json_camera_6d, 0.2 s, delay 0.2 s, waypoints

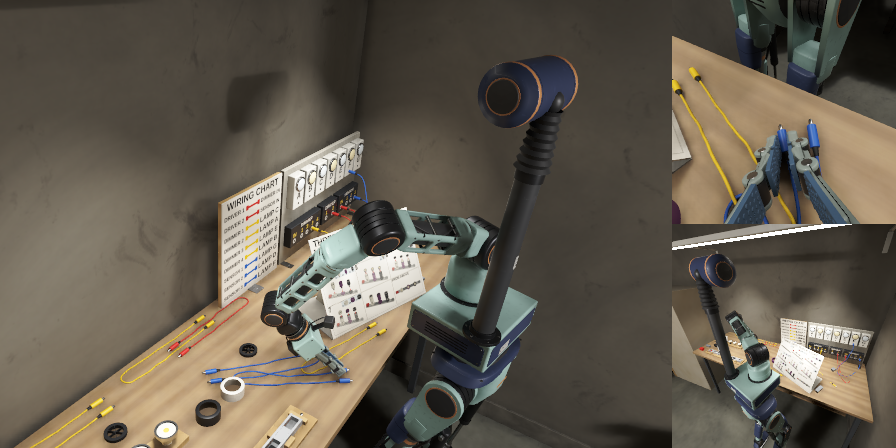R 4 384 1420, 53 65 55, 27 49 -83, 10. Base. Camera 1036, 10 -87 -48
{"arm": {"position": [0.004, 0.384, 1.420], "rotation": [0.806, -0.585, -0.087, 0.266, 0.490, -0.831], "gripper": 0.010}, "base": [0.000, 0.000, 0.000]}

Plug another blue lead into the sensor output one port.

{"arm": {"position": [0.004, 0.382, 1.416], "rotation": [0.806, -0.585, -0.084, 0.261, 0.481, -0.837], "gripper": 0.000}, "base": [0.000, 0.000, 0.000]}
